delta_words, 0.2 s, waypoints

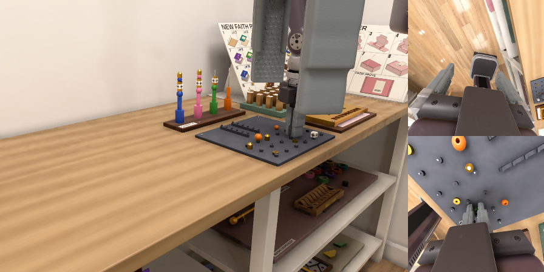R 237 289 877, 0 100 0, -47 0 88, 11. L 66 49 273, 0 100 0, -15 0 99, 94. Base. Camera 303, 1 33 94, 100 -3 0

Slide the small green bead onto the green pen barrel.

R up 13 away 1 tipaway 0 close 2 L right 0 tipaway 0 B500500500
